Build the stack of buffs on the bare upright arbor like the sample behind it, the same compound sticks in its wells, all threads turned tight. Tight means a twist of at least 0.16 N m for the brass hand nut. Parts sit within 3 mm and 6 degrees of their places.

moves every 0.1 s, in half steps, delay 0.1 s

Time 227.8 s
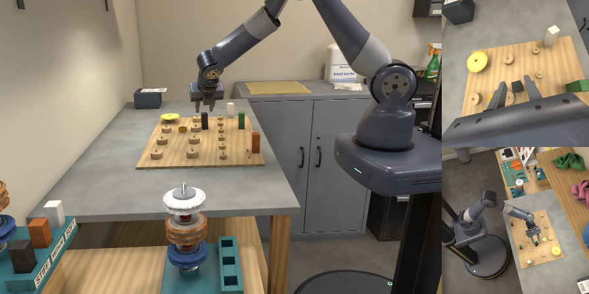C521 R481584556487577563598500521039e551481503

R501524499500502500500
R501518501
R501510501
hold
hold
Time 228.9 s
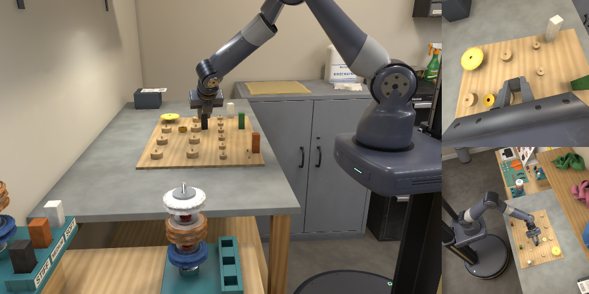C521 R481589556487576563598500520021e548485503

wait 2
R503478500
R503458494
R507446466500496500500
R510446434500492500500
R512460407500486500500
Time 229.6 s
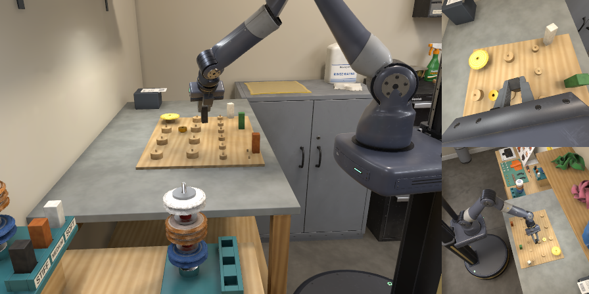C521 R482579549485576563597500523022e554478499

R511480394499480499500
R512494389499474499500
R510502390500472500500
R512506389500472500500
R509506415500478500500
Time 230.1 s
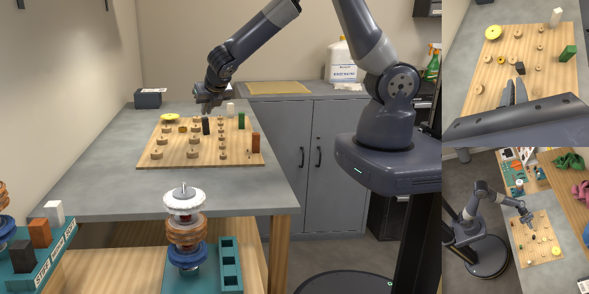C521 R485577522473576559591500542002e560472488

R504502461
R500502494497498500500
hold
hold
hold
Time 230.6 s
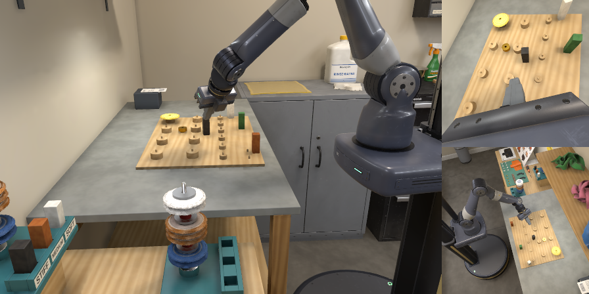C521 R485577514469577556588500548000e562471484

R501498521500506500539
R500498547500514500500
R497500573500524500500
R496502588500530500500
R495506586500528500500
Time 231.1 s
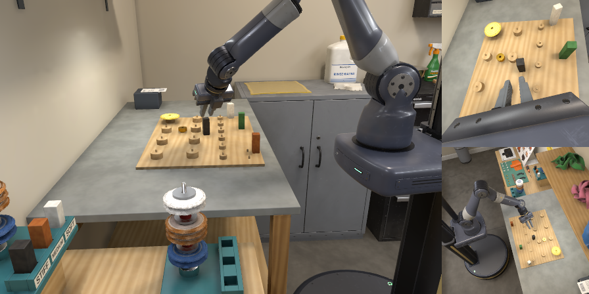C521 R484578528478577560594500534027e558473489

R497510576500520500500
R499514552500510500500
R500514530
R500510511
R501502504501500501500
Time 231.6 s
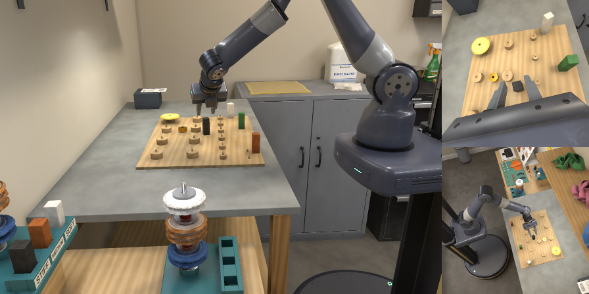C521 R483581540484577562597500525039e554477495

hold
hold
R500514497
R500530497
R501536499
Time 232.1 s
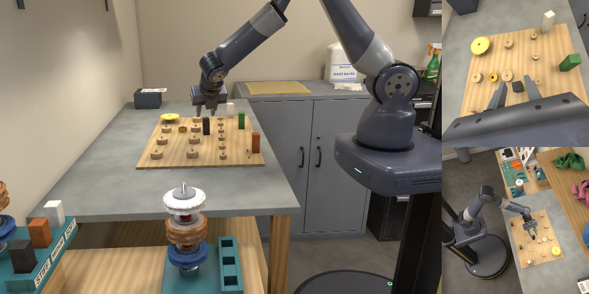C521 R483584540484577562597500524039e552479495

R500530500500502500500
R501524499
R501518499
R503510500
hold
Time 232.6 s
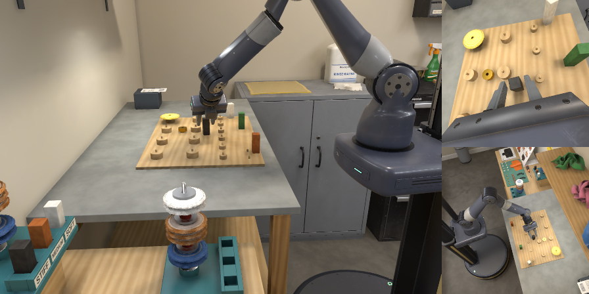C521 R483590540485577562597500524039e549482495

hold
R501498501500500500461
hold
hold
hold
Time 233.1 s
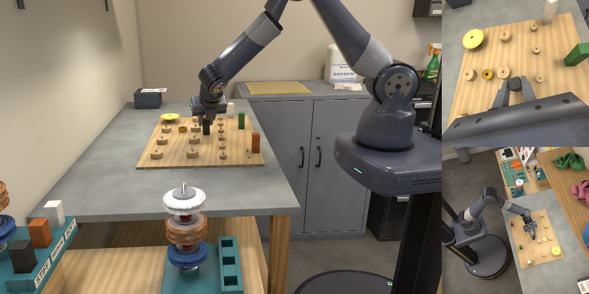C521 R483591540485577563597500524022e549482495

hold
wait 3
R501482499
R503462500
R503448500
R503444500
